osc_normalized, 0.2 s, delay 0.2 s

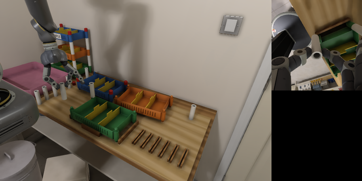R 393 136 1012, -1 -15 -99, 89 -45 6, 19, tips 0 -23 175, 30 103 173, 0 19 177, -30 95 176. Camera -60 -571 1422, 74 45 -50, 53 -85 3

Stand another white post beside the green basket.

[-0.010, -0.098, -0.022, 0.001, -0.004, -0.024, 0.95, 0.000, 0.000, 0.000, 0.000, 0.000, 0.000, 0.000, 0.000, 0.000, 0.000, 0.000, 0.000]
